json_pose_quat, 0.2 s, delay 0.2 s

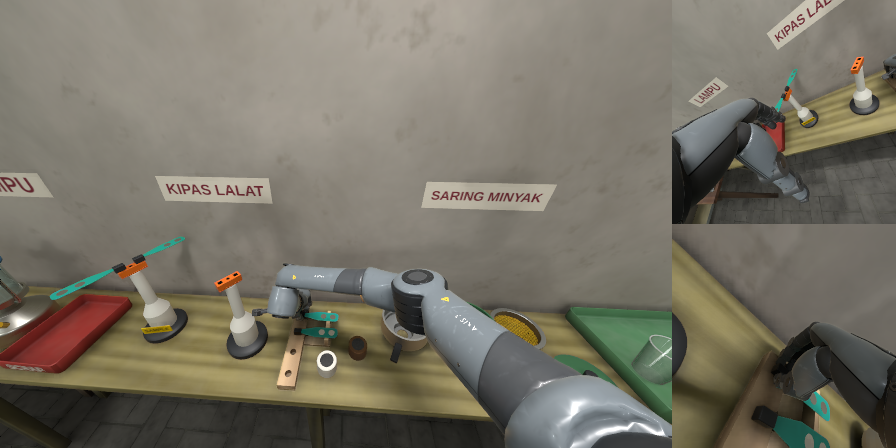R 657 -43 40, -1 -15 -99, 95 -32 4, 9, tips 17 35 122, 25 60 124, 6 60 124, -13 41 58. L 406 430 454, 0 0 -100, -100 0 0, 96, tips 17 13 122, 29 -106 123, 6 -107 125, -18 -107 121. Base. Camera 136 -24 698, 83 -23 -51, -26 -96 0
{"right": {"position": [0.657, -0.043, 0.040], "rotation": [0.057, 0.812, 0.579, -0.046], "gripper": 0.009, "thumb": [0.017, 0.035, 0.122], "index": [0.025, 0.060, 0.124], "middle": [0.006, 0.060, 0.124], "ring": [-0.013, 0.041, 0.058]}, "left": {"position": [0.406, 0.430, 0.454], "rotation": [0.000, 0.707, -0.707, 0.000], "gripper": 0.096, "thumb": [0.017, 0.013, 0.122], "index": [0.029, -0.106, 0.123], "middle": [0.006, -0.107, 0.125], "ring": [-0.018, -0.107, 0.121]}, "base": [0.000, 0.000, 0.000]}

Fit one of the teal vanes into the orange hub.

{"right": {"position": [0.657, -0.044, 0.067], "rotation": [0.056, 0.812, 0.579, -0.047], "gripper": 0.000, "thumb": [0.019, 0.052, 0.116], "index": [0.024, 0.052, 0.121], "middle": [0.006, 0.052, 0.120], "ring": [-0.013, 0.042, 0.056]}, "left": {"position": [0.406, 0.430, 0.453]}}
